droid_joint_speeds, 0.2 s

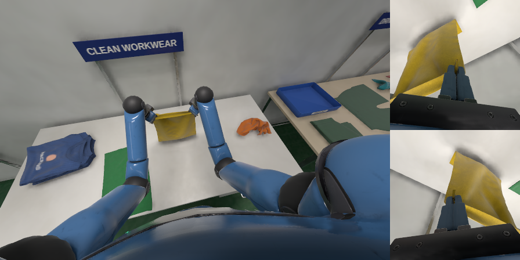R joints -9 25 107 0 -105 -33, 621 -126 1169, 44 8 -90, -62 75 -24, 4. L joints -10 25 106 0 -105 -32, 621 117 1169, 43 -8 -90, 62 75 23, 6. Torso joints 836. Base. Head -12 55. Camera 101 -15 1751, 56 -12 -82, -21 -98 0

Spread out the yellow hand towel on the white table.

[-0.03, -0.36, 0.26, 0.03, -0.03, 0.00, 1.00, -0.05, -0.36, 0.26, -0.01, -0.04, 0.00, 0.93, 0.000, 0.000, 0.000, 0.00, 0.00, 0.00]
